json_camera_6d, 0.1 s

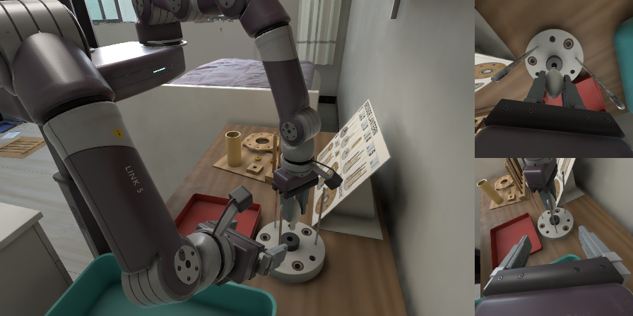R 31 146 477, 49 12 86, 82 27 -50, 94. L 135 128 642, 5 86 51, -84 31 -44, 34. Base. Camera 598, -4 -86 -52
{"right": {"position": [0.031, 0.146, 0.477], "rotation": [0.297, -0.954, -0.036, 0.819, 0.274, -0.504], "gripper": 0.094}, "left": {"position": [0.135, 0.128, 0.642], "rotation": [0.533, 0.407, -0.742, -0.844, 0.309, -0.437], "gripper": 0.034}, "base": [0.000, 0.000, 0.000]}

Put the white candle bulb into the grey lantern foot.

{"right": {"position": [0.031, 0.146, 0.476], "rotation": [0.298, -0.954, -0.034, 0.819, 0.274, -0.504], "gripper": 0.094}, "left": {"position": [0.135, 0.128, 0.641], "rotation": [0.533, 0.406, -0.742, -0.844, 0.309, -0.438], "gripper": 0.029}, "base": [0.000, 0.000, 0.000]}
